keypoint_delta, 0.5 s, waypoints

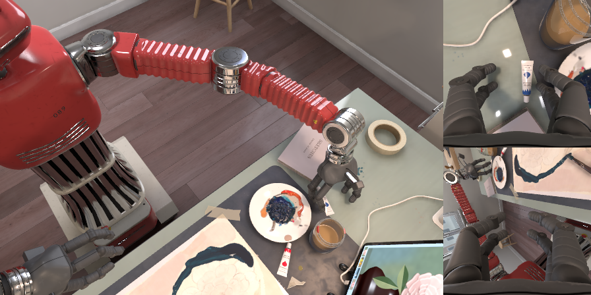R -229 647 145, 60 65 47, -51 76 -40, 36, tips 18 -26 146, 18 26 146, -18 26 146, -18 -26 146. L 297 831 326, 11 93 -36, -95 0 -30, 72, tips 18 44 147, 18 -44 147, -18 -44 147, -18 44 147. Camera 1603, -1 86 51, 100 1 0

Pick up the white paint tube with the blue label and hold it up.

R500500500498504498503497502t500499500i500500500m500500500r500500500 L500513495518500505483500494t500490486i500510486m500510487r500490486
